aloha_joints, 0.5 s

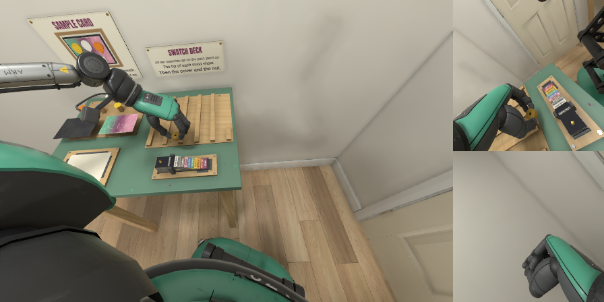R joints 52 40 -12 141 27 -73 118, 502 -129 1256, 63 78 -4, 78 -62 11, 0, tips 21 44 80, 18 46 124, 6 44 74, -10 40 66, -22 39 60. L joints 42 108 -48 126 -51 45 118, 365 312 885, 1 1 -100, -42 91 0, 18, tips 15 -31 124, 23 -64 125, 7 -64 125, -10 -42 56, -22 -42 51. Torso joints 208. Base. Head 23 47. Camera 144 31 1244, 50 26 -82, 38 -92 -7
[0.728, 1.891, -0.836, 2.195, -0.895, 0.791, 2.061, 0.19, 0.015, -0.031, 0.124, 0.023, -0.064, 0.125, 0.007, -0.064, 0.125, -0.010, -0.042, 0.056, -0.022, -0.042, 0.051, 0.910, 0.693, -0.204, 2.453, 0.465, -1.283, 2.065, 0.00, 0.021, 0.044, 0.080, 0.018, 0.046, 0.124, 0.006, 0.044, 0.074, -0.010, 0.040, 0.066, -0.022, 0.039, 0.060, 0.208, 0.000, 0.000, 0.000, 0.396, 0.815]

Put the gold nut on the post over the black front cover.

[0.846, 2.144, -1.083, 2.333, -0.692, 0.744, 1.780, 0.03, 0.016, -0.040, 0.121, 0.023, -0.060, 0.124, 0.006, -0.059, 0.123, -0.011, -0.043, 0.056, -0.021, -0.041, 0.051, 0.910, 0.693, -0.205, 2.453, 0.464, -1.283, 2.065, 0.00, 0.021, 0.044, 0.081, 0.017, 0.047, 0.124, 0.006, 0.044, 0.074, -0.010, 0.040, 0.066, -0.023, 0.038, 0.059, 0.208, 0.000, 0.000, 0.000, 0.396, 0.814]
